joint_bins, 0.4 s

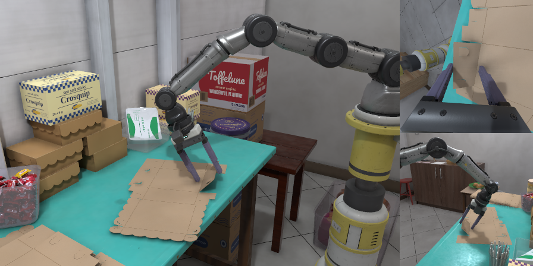R joints 11 76 -10 66 7 75 101, 481 -64 31, -43 19 -88, 80 -37 -47, 59. Camera 732 790 510, -24 -90 -37, -97 25 1

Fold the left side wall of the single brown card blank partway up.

130 145 124 98 131 162 127 202
